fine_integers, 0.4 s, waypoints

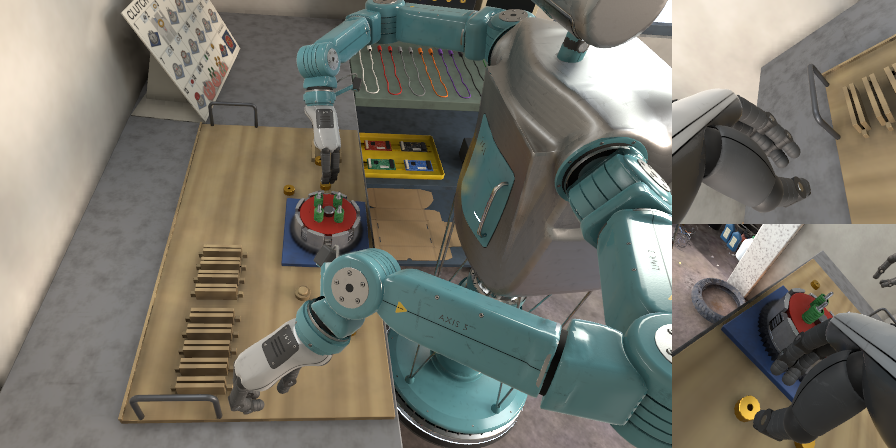R 447 -95 917, 0 1 -100, -10 100 1, 37, tips 15 21 125, 24 73 126, 7 73 125. L 537 418 970, 0 0 -100, -91 -42 0, 21, tips 15 -29 125, 23 -64 126, 7 -65 126. Base. Camera 508 676 1552, -8 -69 -72, -100 4 8
44716,-9507,91680,1496,-31377,-115,3716,1500,2090,12476,2391,7319,12589,687,7293,12526,53727,41828,97029,-26429,16943,56,2081,1513,-2874,12479,2345,-6436,12578,689,-6475,12559,0,0,0

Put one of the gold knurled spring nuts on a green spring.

44673,-10265,89972,2175,-31276,-16,3744,1512,2063,12478,2389,7326,12587,685,7301,12522,53728,41840,97025,-26428,16940,59,2125,1507,-2886,12479,2342,-6438,12576,686,-6394,12554,-3,5,0
